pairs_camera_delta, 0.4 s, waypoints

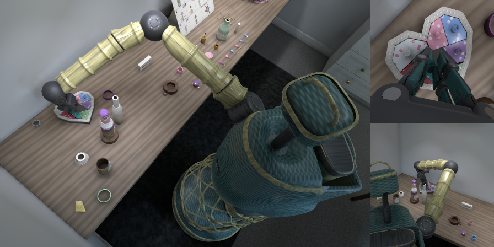R -557 -86 1189, -13 18 98, 98 15 11, 14. Base. Camera 1154, 17 -46 -87

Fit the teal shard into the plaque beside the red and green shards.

position x=-1 y=+3 z=+6 grip=-6 | base forward=+0 left=+0 turn_left=+0.0
